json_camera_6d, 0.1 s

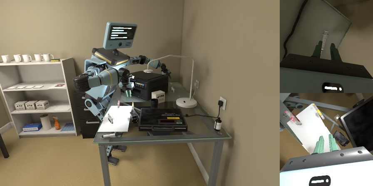R -93 22 1245, 13 83 55, 92 11 -37, 18. L 413 -196 2121, 47 78 41, 86 -52 -1, 28. Base. Camera 621, -3 -94 -34
{"right": {"position": [-0.093, 0.022, 1.245], "rotation": [0.369, -0.554, 0.746, 0.921, 0.110, -0.375], "gripper": 0.018}, "left": {"position": [0.413, -0.196, 2.121], "rotation": [-0.208, -0.358, 0.910, 0.856, -0.517, -0.008], "gripper": 0.028}, "base": [0.000, 0.000, 0.000]}

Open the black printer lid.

{"right": {"position": [-0.093, 0.022, 1.245], "rotation": [0.370, -0.554, 0.746, 0.921, 0.110, -0.375], "gripper": 0.018}, "left": {"position": [0.411, -0.203, 2.118], "rotation": [-0.208, -0.358, 0.910, 0.857, -0.515, -0.007], "gripper": 0.028}, "base": [0.000, 0.000, 0.000]}
